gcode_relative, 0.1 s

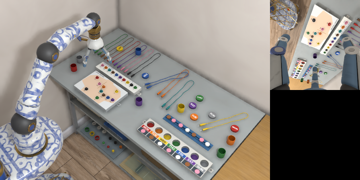R 586 143 290, -1 -1 -100, 100 1 -1, 142, tips 0 -82 147, 71 41 147, -71 41 147. Base. Camera -189 -1011 1487, 47 50 -73, 74 -67 2

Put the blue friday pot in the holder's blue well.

G91 G1 X0.0 Y1.0 Z-0.4 A0.2 B0.1 C-0.1 S142.1
